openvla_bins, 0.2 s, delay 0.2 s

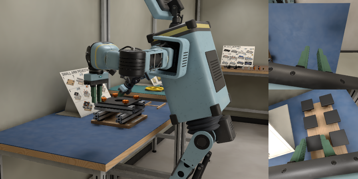R -116 58 2449, -56 69 46, 51 -15 85, 39. L -170 46 1522, -1 98 17, -62 13 -77, 22. Base. Camera 525, 1 -98 -17

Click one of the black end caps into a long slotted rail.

129 117 125 124 135 123 68 128 128 128 128 128 128 50 128 128 128
